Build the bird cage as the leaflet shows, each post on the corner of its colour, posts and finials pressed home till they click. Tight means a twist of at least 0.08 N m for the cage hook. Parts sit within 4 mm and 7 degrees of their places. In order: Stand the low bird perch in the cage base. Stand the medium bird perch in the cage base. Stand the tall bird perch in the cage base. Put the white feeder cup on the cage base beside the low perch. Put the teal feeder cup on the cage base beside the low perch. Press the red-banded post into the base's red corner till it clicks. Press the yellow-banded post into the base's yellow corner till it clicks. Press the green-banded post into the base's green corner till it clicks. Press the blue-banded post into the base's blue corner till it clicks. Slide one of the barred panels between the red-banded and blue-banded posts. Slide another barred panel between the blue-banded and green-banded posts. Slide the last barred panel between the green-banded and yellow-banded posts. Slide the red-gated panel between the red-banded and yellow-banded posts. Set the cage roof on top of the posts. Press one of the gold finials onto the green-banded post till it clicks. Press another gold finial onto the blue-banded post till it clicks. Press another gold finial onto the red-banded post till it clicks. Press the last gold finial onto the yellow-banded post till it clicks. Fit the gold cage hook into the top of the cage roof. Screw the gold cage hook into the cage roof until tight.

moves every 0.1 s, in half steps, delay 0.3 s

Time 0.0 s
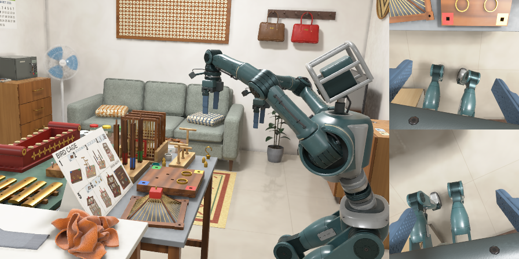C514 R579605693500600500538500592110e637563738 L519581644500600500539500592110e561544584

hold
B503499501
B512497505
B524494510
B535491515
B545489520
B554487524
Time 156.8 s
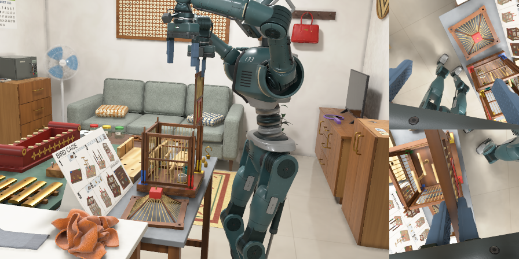C514 R507549667499600500598501482011e498493741 L490529573500600500434500575110e562493562

R500510500
R500510500
R500510500
R500512500
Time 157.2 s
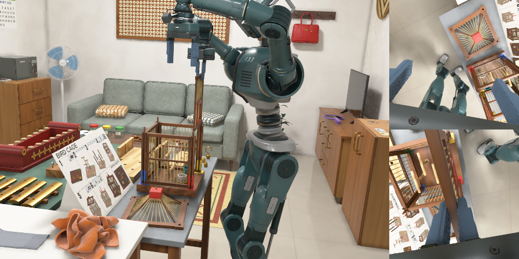C514 R507551667499600500599501483011e497494741 L490529573500600500434500575110e562493562

R500512500
R500510500
R500510500
R500510500
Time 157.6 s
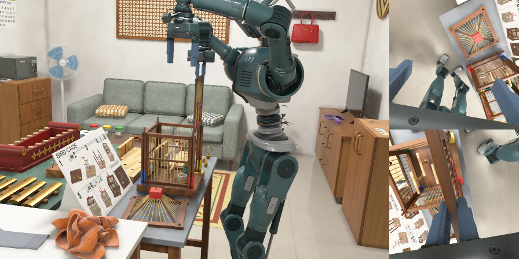C514 R507554667499600500599501483011e496495741 L490529573500600500434500575110e562493562

R500512500
R500512500
R500510500
R500508500
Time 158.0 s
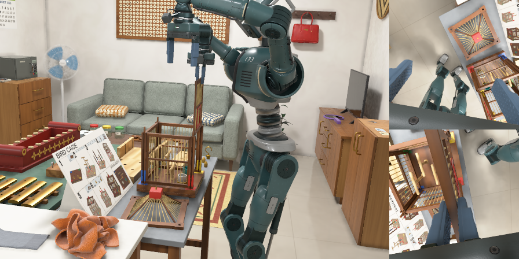C514 R507556667499600500599501483011e496495741 L490529573500600500434500575110e562493562

hold
hold
hold
R500516500
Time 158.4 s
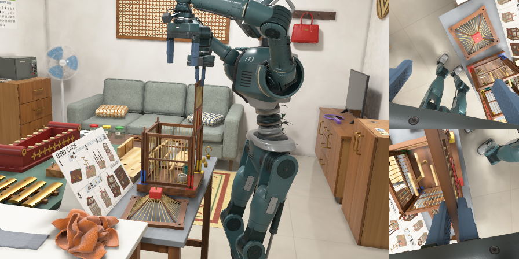C514 R507558667499600500599501483011e495496741 L490529573500600500434500575110e562493562

R500536502
R500554502
R500564500
R500570500e487520485
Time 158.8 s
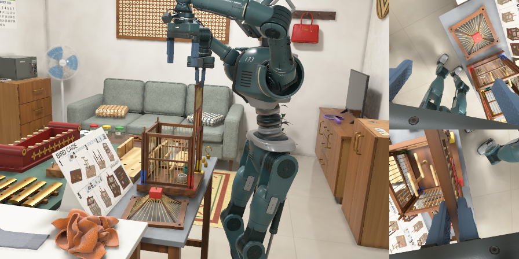C514 R507562667499600500599501483011e494498740 L490529573500600500434500575110e562493562

R500570500
R500570500
R500570500
R500570500
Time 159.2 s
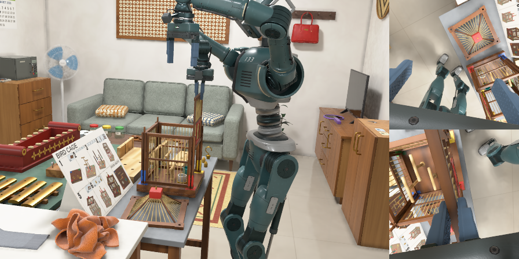C514 R507576667499600500599501483011e491502738 L490529573500600500434500575110e562493562

R500570500
R500570502
R498570502
R498568500e489530477
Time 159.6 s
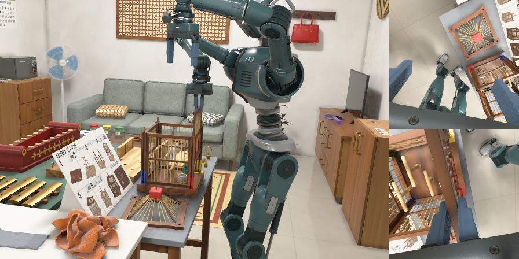C514 R507591667499600500599501483011e488509734 L490529573500600500434500575110e562493562

R500566500
R500554500
R500540500
R500526502
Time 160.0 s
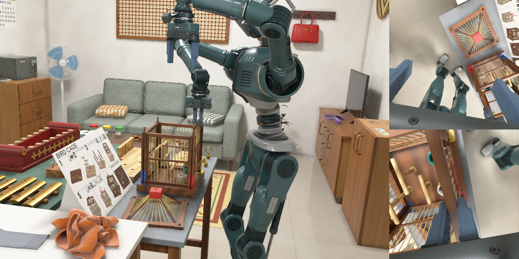C514 R507608667499600500599501483011e485516729 L490529573500600500434500575110e562493562

R500518502
R500508500
hold
hold
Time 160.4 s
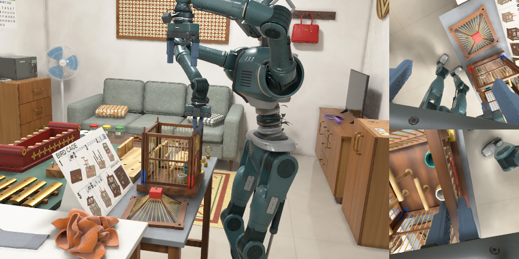C514 R507613667499600500599501483011e484521728 L490529573500600500434500575110e562493562

R500500500500500500540 L500500500500500500460
R498500500500500500540
R500500500500500500540
R500500500500500500540
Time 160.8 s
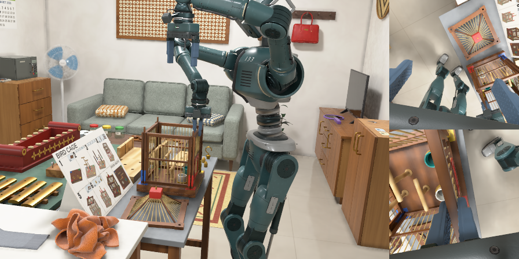C514 R507613667499600500599501483017e484521728 L490529573500600500434500575110e562493562

R500500500500500500535
hold
hold
hold
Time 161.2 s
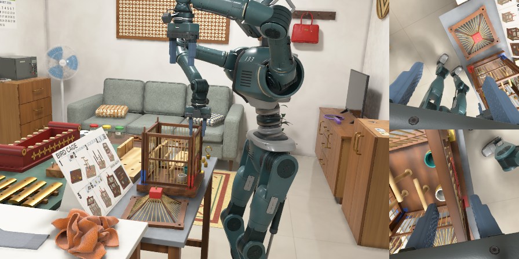C514 R507614667499600500599501483053e484521728 L490529573500600500434500575074e562493562

R500496500 L500502500
R500482500 L497518505500504500500
R500466502 L493538511500508500500
R493450513 L490562516500514500500
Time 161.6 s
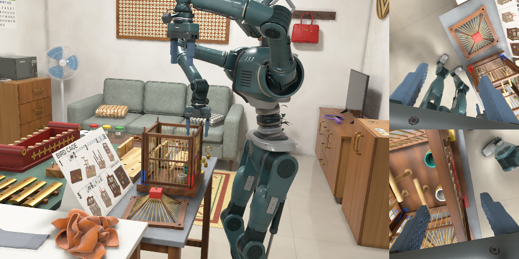C514 R507613667499600500599501483070e484521728 L490529573500600500434500575070e562493562

R486440528 L487582522500518500500e486540478
R473436549 L486596526500520500500e482542480
R462440567 L484602527500522500500e478546481
R456444578 L483602529500524500500e475548482
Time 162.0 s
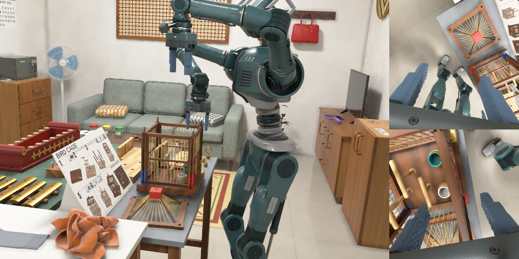C514 R505603670499600500599501483070e485515734 L488542576500600500441500581070e560498559

R455452582 L483604529500524500500e472544490
R454462584 L484604527500522500500e472534496
R452472588 L484604527502522500500e467532501
R449486591 L484602527502522500500e466530505
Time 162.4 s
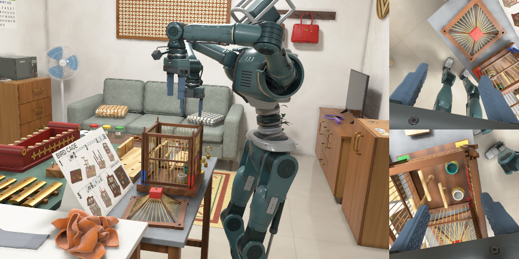C514 R496591688499600500599501483070e491510756 L484566582500600500457500590070e555507556

R449496591 L484604527500522500500
R446498593e548524576 L484606527500524502500e460546505
R446500593e548524568 L484604527500524502500e460556505
R448500593e548528562 L484604527500522500500
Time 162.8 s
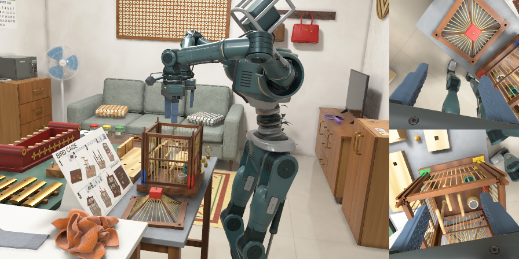C514 R485588707499600500599501483070e500514776 L481588588501600500472500596070e547514557

R449500589e542530550 L482602527500522500500
R452500586e538528541 L483604529500522500500
R456500576e533526534 L484604525500522502500
R466500558e523524524 L487598522502522502500
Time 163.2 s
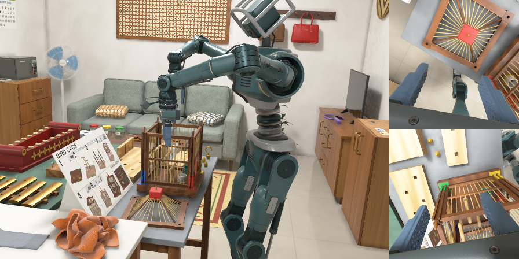C514 R476588724500600500599500483070e511520789 L477608593501600499487501599070e538524560

R477500538e511520513 L491588514502520500500
R490500518 L494568507500514500500
R497500505 L497548503500510500500
L498522502
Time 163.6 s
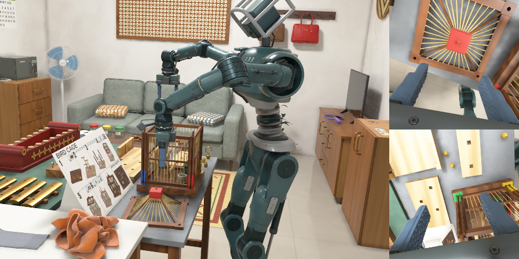C514 R468588738500600501598500483070e516525795 L475631598501600500504500600070e530535565

R500500500 L500506500
hold
hold
L494514501
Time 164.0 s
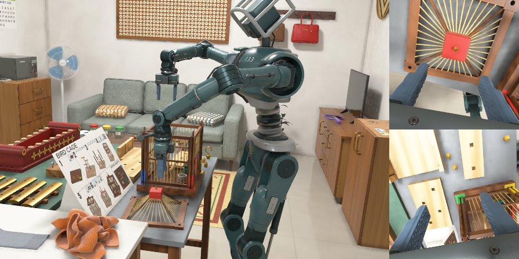C514 R468588738500600501598500483070e516526795 L474635598501600500507500600070e528539567

L485530501500500502500
L482544500
L480550500
L484552500
L489548502
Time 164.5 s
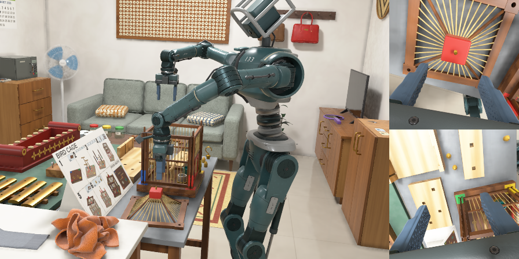C514 R468588738500600501598500483070e516526795 L472639598500600500507500600070e526543569

L496546499
L498544500
L498538500
L500530500
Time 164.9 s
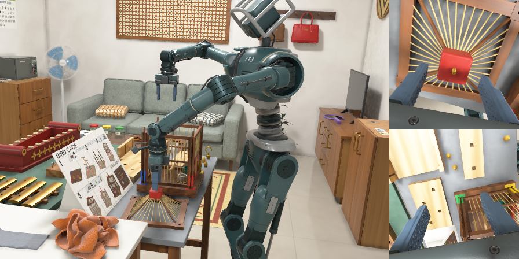C514 R468588738500600501598500483070e516526795 L469650598500600500507500600070e524551573

L500518500
hold
hold
hold
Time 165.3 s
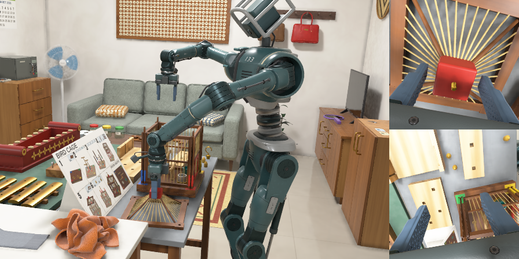C514 R468588738500600501598500483070e516526795 L469657598500600499507501600070e523555575

L500500500500500500460
L500500500500500500460
L500500500500500500460
L500500500500500500460
L500500500500500500460
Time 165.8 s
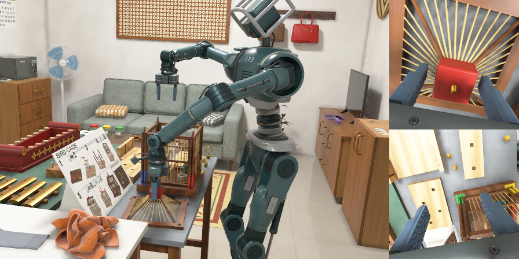C514 R468588738500600501598500483070e516526795 L469657598500600499507501600063e523555575

L500500500500500500490
L500490500500500500490
L500474500500500500490
L498448500
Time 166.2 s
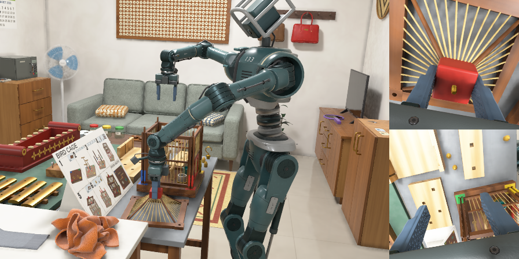C514 R468588738500600501598500483070e516526795 L469657598500600499507501600046e523555575

L500422500
L500404500e510438476
L500396500500502500500e514430476
L500394500
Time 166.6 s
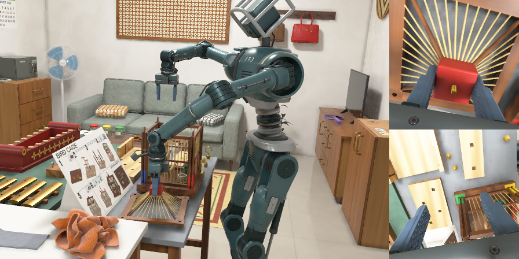C514 R468588738500600501598500483070e516526795 L469648598500600499507501600046e524549572

L500392502500502500500
L500392502500502500500
L500392502500502500500
L500394500500502500500
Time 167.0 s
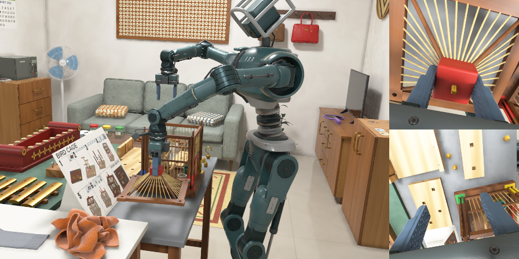C514 R468588738500600501598500482070e516525795 L469628598500600499508501600046e528535567

L500392500500502500500e520446494
L500392502e516446500
L500392502500502500500
L501394513500502500500
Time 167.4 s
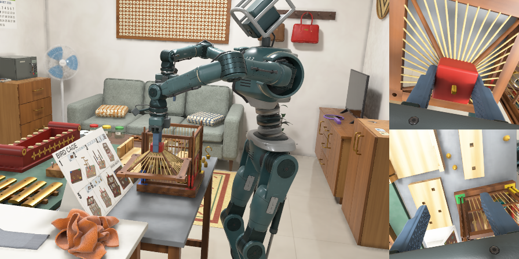C514 R468588738500600501598500483070e516526795 L469606598499600499510501600046e532524565

L506400530500504500500
L510420556
L513446579500502500500e487462532
L515470596500502500500
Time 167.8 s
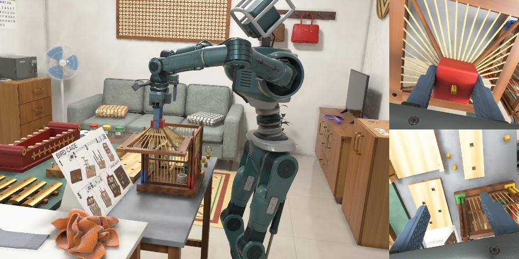C514 R468588738500600501598500483070e516526795 L470581601500600500512500599046e535515566

L516486602500502500500
L517496606500504500500
L517500606
L517502606e466486558
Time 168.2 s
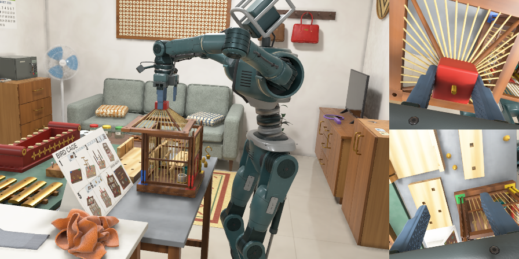C514 R468588738500600501598500482070e516526795 L472573617499600499513501599046e530509573

L518506604502502500500e468486562
L518510604e467494566
L520516605500504500500e468500571
L516520600e469504573
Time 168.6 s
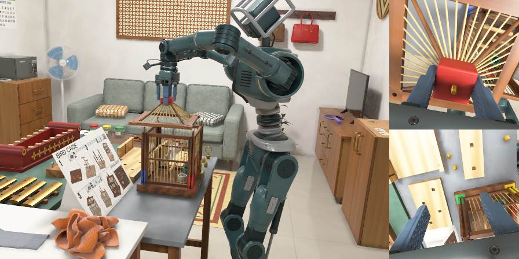C514 R468588738500600501598500483070e516525795 L476573640499600499515501599046e523506586

L514522591e473508568
L512522572e479508557
L509516551502502500500e486506542
L506510530
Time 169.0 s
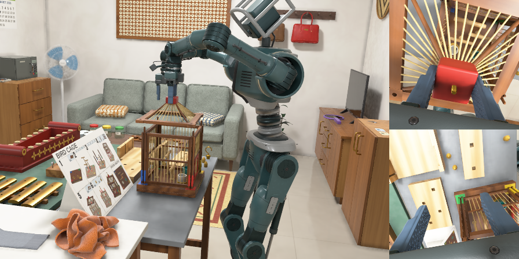C514 R468588738500600501598500483070e516526795 L479577661499600499516501599046e516507601

hold
L502500502
L500498500
hold
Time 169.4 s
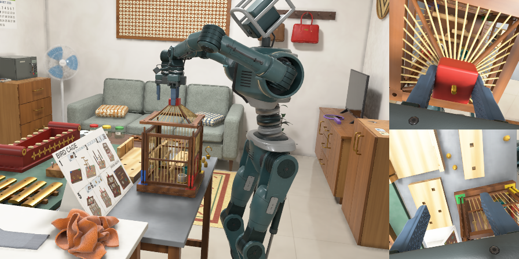C514 R468588738500600501598500483070e516526795 L481580671499600500517500598046e515508607

L500500500
L502506500
L502510498
L502510498
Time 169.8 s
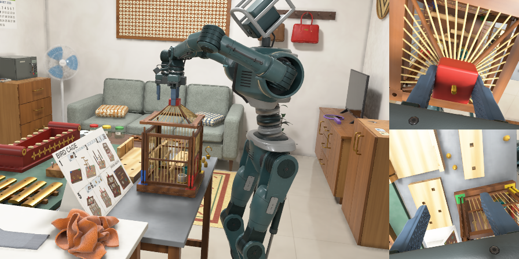C514 R468588738500600501598500483070e516526795 L481580671499600500517500598046e515508607

L500510498
L500510500
L500510500
L500510500
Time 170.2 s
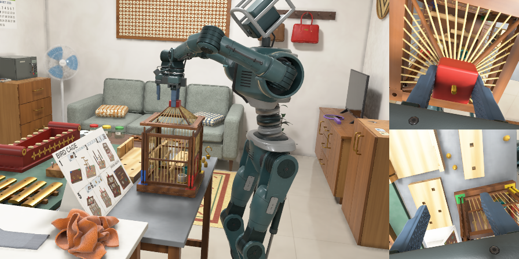C514 R468588738500600501598500483070e516526795 L481583671499600500517500598046e514509607

L500510500
L500510500
L500510500
L500510500
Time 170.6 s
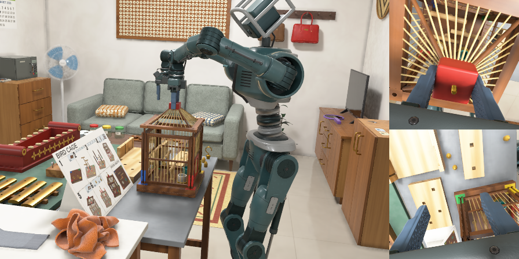C514 R468588738500600501598500482070e516526795 L481585671499600500517500598046e514510607

L500510500
L500510500
L500508500
L500508500
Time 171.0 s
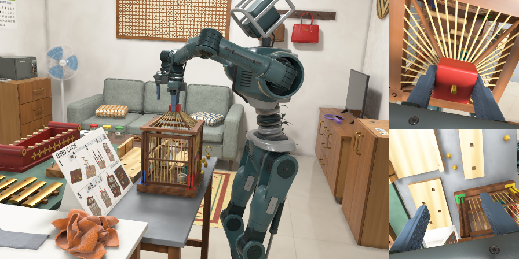C514 R468588738500600501598500482070e516526795 L481588671499600500517500598046e513512607

L500506500
hold
hold
R500500500500500500474 L500502500500500500518
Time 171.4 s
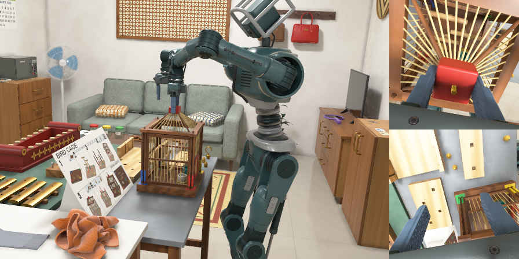C514 R468588738500600501598500483070e516526795 L481590671499600500517500598046e513512607

hold
hold
hold
hold
